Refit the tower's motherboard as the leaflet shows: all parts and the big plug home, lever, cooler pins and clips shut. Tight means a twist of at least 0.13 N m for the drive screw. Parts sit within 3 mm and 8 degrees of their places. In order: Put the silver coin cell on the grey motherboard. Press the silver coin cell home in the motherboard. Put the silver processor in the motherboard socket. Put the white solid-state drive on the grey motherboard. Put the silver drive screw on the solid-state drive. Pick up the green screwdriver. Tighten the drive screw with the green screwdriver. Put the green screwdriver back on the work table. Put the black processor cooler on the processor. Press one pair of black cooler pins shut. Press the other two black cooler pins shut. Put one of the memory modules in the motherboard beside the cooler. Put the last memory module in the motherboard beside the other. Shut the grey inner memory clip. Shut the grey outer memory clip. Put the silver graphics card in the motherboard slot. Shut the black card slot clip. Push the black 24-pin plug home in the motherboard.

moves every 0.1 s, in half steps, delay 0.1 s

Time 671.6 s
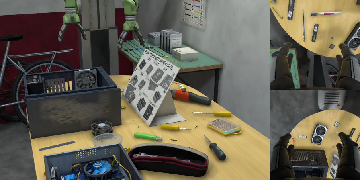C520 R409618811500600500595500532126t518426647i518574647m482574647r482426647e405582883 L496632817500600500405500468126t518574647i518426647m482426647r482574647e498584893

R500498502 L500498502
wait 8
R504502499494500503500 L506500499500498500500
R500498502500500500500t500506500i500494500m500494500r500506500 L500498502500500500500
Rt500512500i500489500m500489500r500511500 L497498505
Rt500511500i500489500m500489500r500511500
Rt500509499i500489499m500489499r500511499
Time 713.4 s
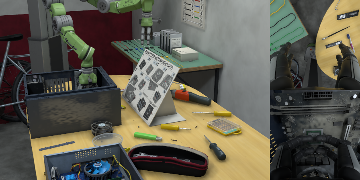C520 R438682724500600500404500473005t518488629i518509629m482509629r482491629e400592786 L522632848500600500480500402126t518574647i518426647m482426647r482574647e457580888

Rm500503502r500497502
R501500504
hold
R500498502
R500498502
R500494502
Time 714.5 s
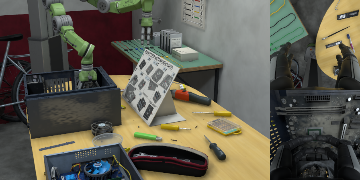C520 R439679724500600500404500473006t518489630i518511631m482510631r482490631e400593787 L522632848500600500480500402126t518574647i518426647m482426647r482574647e457580888

hold
hold
R500498502
hold
hold
hold
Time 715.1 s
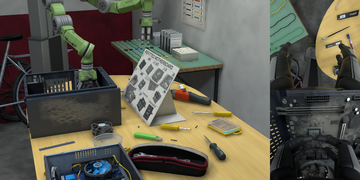C520 R438678724500600500404500473006t518489630i518511631m482510631r482490631e400592787 L522632848500600500480500402126t518574647i518426647m482426647r482574647e457580888

R492484499t500495500i500505500m500506500r500494500
R485466497500502498500t500489500i500511500m500511500r500489500
R481454493500506498500t500486501i500514500m500515500r500485500
R478448492502512500500i500511500m500511500r500489500
R475426486502522498500
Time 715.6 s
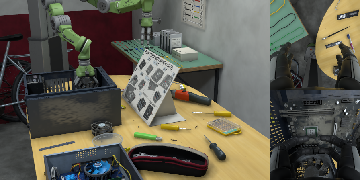C520 R435670723501600500403501476029t518477631i518522631m482522631r482478631e397593789 L522632848500600500480500402126t518574647i518426647m482426647r482574647e457580888

R473406484504530497500t500498500
R480404489504536497500
R492414501502542498500t500500499
R510426521500550498500
R529438540500558498500
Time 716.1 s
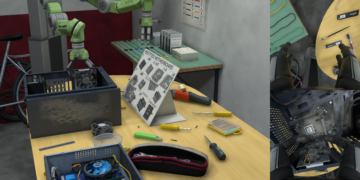C520 R431647721504600500400505509036t518474631i518526631m482526631r482474631e394590790 L522632848500600500480500402126t518574647i518426647m482426647r482574647e457580888

R549450562497566496500
R567460582497572496500
R573470591497576494500
R573474591498576490500
R566476588502576487500
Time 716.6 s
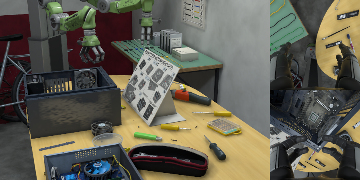C520 R447636739506599492427510567036t518474630i518526631m482526631r482474631e395592801 L522632848500600500480500402126t518574647i518426647m482426647r482574647e457580888

R561478585504574487500
R561480583505574485500
R561482583505574485500
R561486585505574485500
R564490586507574484500
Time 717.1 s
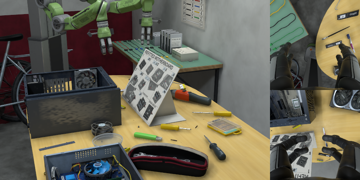C520 R465630762512598488490514599036t518474630i518526631m482526631r482474631e396595809 L522632848500600500480500402126t518574647i518426647m482426647r482574647e457580888

R566494586507574483500
R566496588507574483500
R564498588509574482500
R564500586511574480500
R564500586510572478500
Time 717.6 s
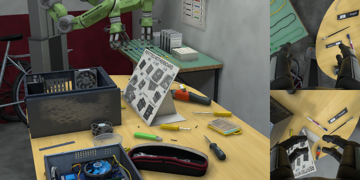C520 R483629785517597483558504581036t518474630i518526631m482526631r482474631e402597814 L522632848500600500480500402126t518574647i518426647m482426647r482574647e457580888

R559500581511566480500
R535500551508542486500
hold
R498498500
hold
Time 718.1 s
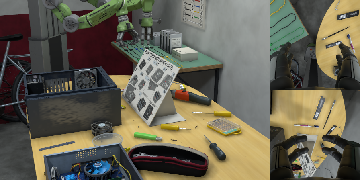C520 R494630799521596481585492553036t518474630i518526631m482526631r482474631e408597818 L522632848500600500480500402126t518574647i518426647m482426647r482574647e457580888

hold
hold
R500500500
R500500498
R498500498
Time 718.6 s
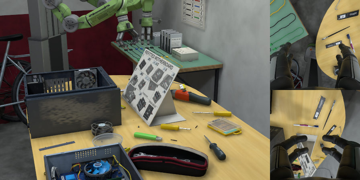C520 R494630798521596481584492553036t518474630i518526631m482526631r482474631e408597818 L522632848500600500480500402126t518574647i518426647m482426647r482574647e457580888

hold
hold
hold
B499498501
B496495505
B492490511
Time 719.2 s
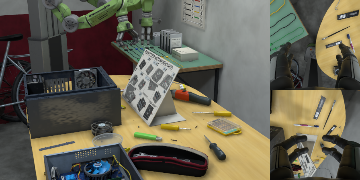C520 R493630798521596481584492553036t518474630i518526631m482526631r482474631e408597818 L522632848500600500480500402126t518574647i518426647m482426647r482574647e456580888

B487484516
B483478522
B479473528
B476468533
B473463537
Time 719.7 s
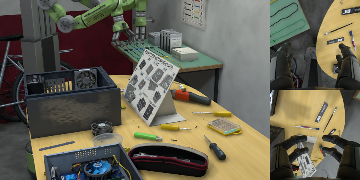C520 R486630801523596483580492560036t518474630i518526631m482526631r482474631e401597814 L510632853500600500488500401126t518574647i518426647m482426647r482574647e444580888

B470459541
B467456545
B465452549
B463449552
B461446555
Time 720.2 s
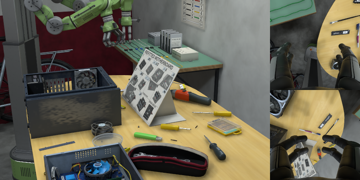C520 R471630805525596487568492573036t518474630i518526631m482526631r482474631e386597804 L487632861500600500505500400126t518574647i518426647m482426647r482574647e416580884

B459444556
B458443558
B458442559
B458441559
B458442558
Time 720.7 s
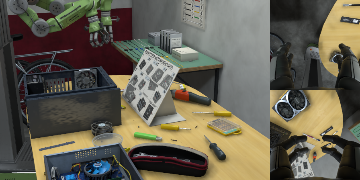C520 R451630806528596493551492586036t518474630i518526631m482526631r482474631e368597786 L453632864500600500527500404126t518574647i518426647m482426647r482574647e381580871

B459443557
B460444556
B462447554
B463450551
B465452548
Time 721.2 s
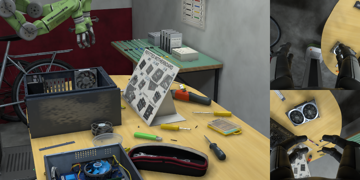C520 R432630802528596499532492595036t518474630i518526631m482526631r482474631e355597766 L422631859500600500547500412126t518574647i518426647m482426647r482574647e349580851

B468456545
B471460541
B473465536
B476469532
B481475527
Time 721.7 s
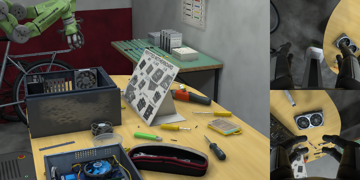C520 R418630797528596503516492598036t518474630i518526631m482526631r482474631e348597748 L400632852500600500560500420126t518574647i518426647m482426647r482574647e328580832

B485480521
B488485515
B492490510
hold
B499497502
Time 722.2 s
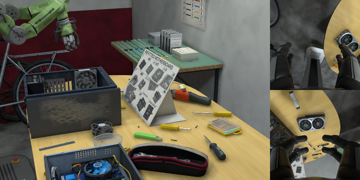C520 R413630795528596505510492599036t518474630i518526631m482526631r482474631e346597740 L392632848500600500565500424126t518574647i518426647m482426647r482574647e320580822

B499492503
B498484507
B497477510
B495470512
B494464515
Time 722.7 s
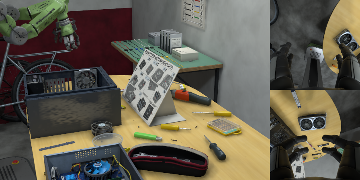C520 R415630792528596505508492599036t518474630i518526631m482526631r482474631e348597735 L391632844500600499567499426126t518574647i518426647m482426647r482574647e320580816

B494459518
B494454520
B493449522
B492445524
B492442525
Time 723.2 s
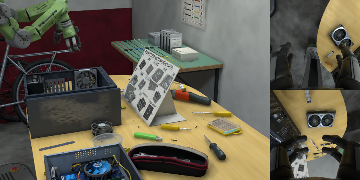C520 R419630777527596507500492600036t518474630i518526631m482526631r482474631e356597717 L392632828500600500572500431126t518574647i518426647m482426647r482574647e323580796

B492439526
B491436527
B491435528
B491435528
B491435528
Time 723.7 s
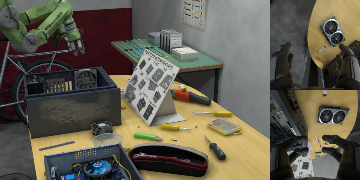C520 R428630757526596511490492599036t518474630i518526631m482526631r482474631e371597692 L396632805500600500579500439126t518574647i518426647m482426647r482574647e330580767

B491435528
B492437527
B492439526
B492442525
B492446524
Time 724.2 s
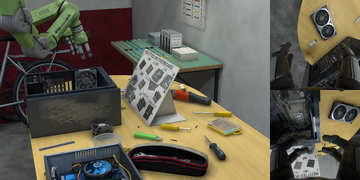C520 R439630739525596513480492598036t518474630i518526631m482526631r482474631e389597668 L402632783500600500585500447126t518574647i518426647m482426647r482574647e340580739

B493450522
B494455519
B494461517
B495466515
B496472512
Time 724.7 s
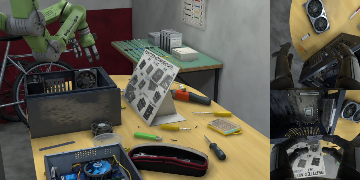C520 R448630726524596515472492596036t518474630i518526631m482526631r482474631e404597651 L408632767500600500589500454126t518574647i518426647m482426647r482574647e350580718

B497479509
B497486506
B499492503
hold
hold
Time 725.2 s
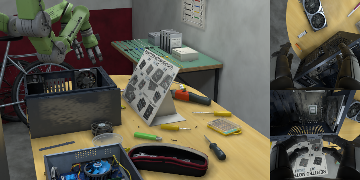C520 R451630722524596516470492595036t518474630i518526631m482526631r482474631e410597645 L410632762500600500590500456126t518574647i518426647m482426647r482574647e354580710

hold
hold
hold
hold
R480540479
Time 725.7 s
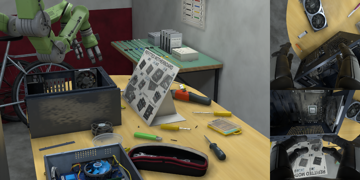C520 R451630723524596516470492595036t518474630i518526631m482526631r482474631e410597645 L410632763500600500590500456126t518574647i518426647m482426647r482574647e354580710

R459582464502502500500
R462598468504502499500
R477592482
R491582497
R500570514
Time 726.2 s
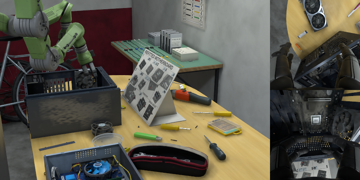C520 R444651717524596516471491595036t518474630i518526631m482526631r482474631e405602634 L410632763500600500590500456126t518574647i518426647m482426647r482574647e354580710

R506558521500500500500
R506546521
R505534515
R506528509
R505526507500500500500
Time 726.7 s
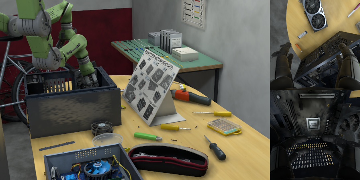C520 R445665722524596516471491595036t518474630i518526631m482526631r482474631e406602638 L410632763500600500590500456126t518574647i518426647m482426647r482574647e354580710

R505524505
R502514502
hold
R500498500
hold
R500498498
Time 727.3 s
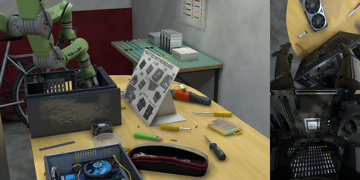C520 R446670723524596516471492595036t518474630i518526631m482526631r482474631e407602640 L410632763500600500590500456126t518574647i518426647m482426647r482574647e354580710

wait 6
R498498500
hold
R498498498
hold
hold
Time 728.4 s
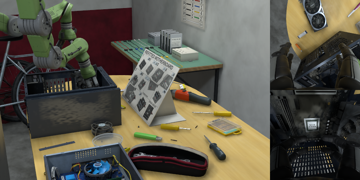C520 R446669723524596516471492595036t518474630i518526631m482526631r482474631e407602640 L410632763500600500590500456126t518574647i518426647m482426647r482574647e354580710

R504516499
R506532499
R502534498
R495526497
R483510493499498506500
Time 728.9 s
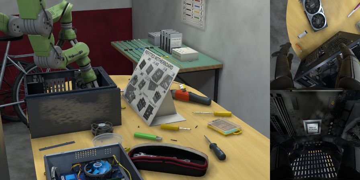C520 R447676724524596515471492595036t518474630i518526631m482526631r482474631e408602641 L410632763500600500590500456126t518574647i518426647m482426647r482574647e354580710

R470496489497498515500
R465492488494500521500
R465496488492500526500
R468502489494500525500
R472510491494500523500
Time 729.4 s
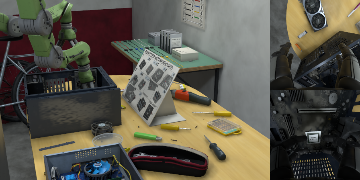C520 R438676721507599511472491596036t518474630i518526631m482526631r482474631e408602641 L410632763500600500590500456126t518574647i518426647m482426647r482574647e354580710

R478514490493500519500
R484512491495500517500
R488514490497500515500
R490516490496500513500
R492516491497500509500
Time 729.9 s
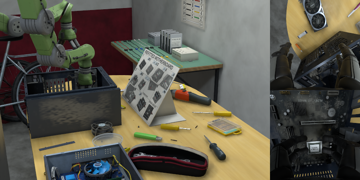C520 R433680718491599506474491596036t518474630i518526631m482526631r482474631e410601644 L410632763500600500590500456126t518574647i518426647m482426647r482574647e354580710

R495512495
hold
hold
hold
hold
R500500498
Rr500499501
hold
hold
Rr500498501
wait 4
R501480494r500498502 L492512501500478500500t500497500i500503500m500503500r500497500
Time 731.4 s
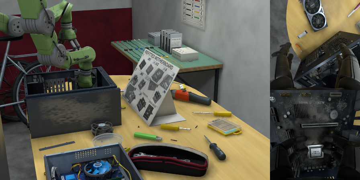C520 R432682718488599506474491596036t518474630i518526631m482526631r482475630e411600645 L410632763500600500590500456126t518574647i518426647m482426647r482574647e354580710

R503456491 L487526506500456500500t500492500i500509500m500509500r500491500
R502436489502500502500r500499500 L485530509500450500500t500488500i500512500m500512500r500488500
R503426483r500501499 L485528509500450500500t500489500i500511500m500511500r500489500
R503410483 L485528507502448500500t500492500i500511500m500511500r500489500
R502396487500500500500 L485530507502448500500t500494500i500511500m500511500r500489500
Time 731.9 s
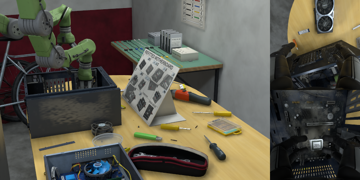C520 R433672716488599507474490596036t518474630i518526631m482526631r482473632e410601640 L407637765500600499599500485111t518564647i518437647m482437647r482563647e353584710

R499384496 L485530507500450500500t500495500i500511500m500511500r500489500
R497380507 L483530509500450500500t500495500i500511500m500511500r500489500
R495378519496500501500 L485530509502448500500t500493500i500511496m500511496r500489496
R492386524 L485530509502448500500t500492499i500511491m500511491r500489491
R493428517 L485530509500450500500t500491500i500512486m500512486r500488486
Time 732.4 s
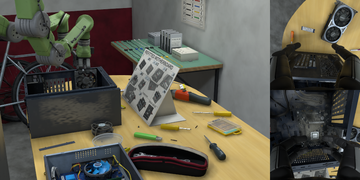C520 R433639716488599507474490596036t518474630i518526631m482526631r482474631e411598643 L403647767500600500592500538082t518553647i518455646m482455646r482545646e351588710

R497474507 L485530509500450500500t500491496i500512487m500512487r500488487
L485528507502448500500t500491492i500511492m500511492r500489492
L485530507502448500500t500491489i500504497m500504497r500496497
L485532507500450500500t500489487i500503499m500503499r500496499
L485532507500450500500t500490492i500503500m500503500r500497500
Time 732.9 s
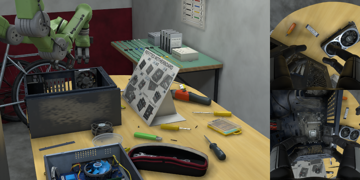C520 R432630718488599506474491596036t518474630i518526631m482526631r482474631e412594647 L399655770500600500563500577050t518538639i518472631m482472631r482528631e350591711

L485532509502448500500t500492496
L485534509502448500500t500499502i500503499m500503499r500497499
L485534509500450500500t500498502i500511496m500511496r500489496
L485536507500450500500t500502499i500501500m500501500r500499500
L487538506502454500500t500497498
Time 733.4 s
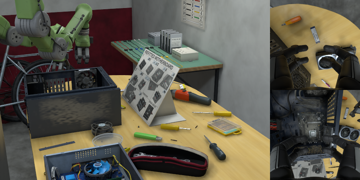C520 R432630718488599506474491596036t518474630i518526631m482526631r482474631e412594647 L395665773499600499520501598035t518528633i518477630m482477630r482523630e349593712

L489538504502462500500i500495502m500495502r500505502
L492530503502474500500t500497499r500503501
L494526499500484500500
L496522499500492498500
L498520498502496500500
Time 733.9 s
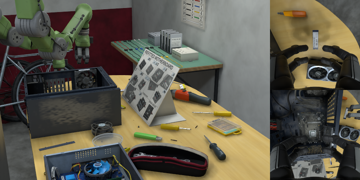C520 R432630718488599506474491596036t518474630i518526631m482526631r482474631e412594647 L393675775499600500489500599034t518525631i518476630m482476630r482524631e349594714

L498518498502496500500
L500516498
L500508500
L500502498
hold
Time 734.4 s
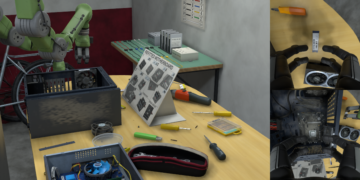C520 R432630718488599506474491596036t518474630i518526631m482526631r482474631e412594647 L393680775500600500486500599034t518525631i518475630m482475630r482525631e349594715

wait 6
L498498498
L497496496
hold
hold
hold
